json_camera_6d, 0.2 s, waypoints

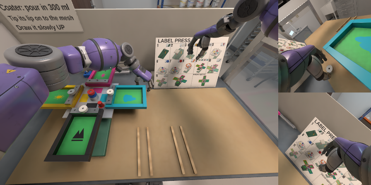R 281 -194 472, 0 65 76, -29 -73 62, 39, tips 15 20 124, 24 73 125, 6 74 125, -10 40 66. L 26 -27 552, 0 65 76, -96 -21 18, 43, tips 15 -18 124, 24 -76 125, 6 -75 125, -10 -40 66. Base. Head -2 50. Camera 464, 0 -65 -76
{"right": {"position": [0.281, -0.194, 0.472], "rotation": [-0.956, 0.224, -0.192, -0.295, -0.729, 0.618], "gripper": 0.039, "thumb": [0.015, 0.020, 0.124], "index": [0.024, 0.073, 0.125], "middle": [0.006, 0.074, 0.125], "ring": [-0.010, 0.040, 0.066]}, "left": {"position": [0.026, -0.027, 0.552], "rotation": [-0.272, 0.732, -0.625, -0.962, -0.206, 0.177], "gripper": 0.043, "thumb": [0.015, -0.018, 0.124], "index": [0.024, -0.076, 0.125], "middle": [0.006, -0.075, 0.125], "ring": [-0.010, -0.040, 0.066]}, "base": [0.000, 0.000, 0.000], "head": [-0.044, 0.868]}

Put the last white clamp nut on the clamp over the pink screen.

{"right": {"position": [0.281, -0.194, 0.472], "rotation": [-0.956, 0.224, -0.192, -0.295, -0.729, 0.618], "gripper": 0.039, "thumb": [0.015, 0.019, 0.124], "index": [0.024, 0.073, 0.125], "middle": [0.006, 0.074, 0.125], "ring": [-0.010, 0.040, 0.066]}, "left": {"position": [0.026, -0.019, 0.560], "rotation": [-0.272, 0.732, -0.624, -0.962, -0.207, 0.177], "gripper": 0.043, "thumb": [0.015, -0.017, 0.124], "index": [0.024, -0.076, 0.125], "middle": [0.006, -0.076, 0.125], "ring": [-0.010, -0.040, 0.066]}, "base": [0.000, 0.000, 0.000], "head": [-0.045, 0.868]}
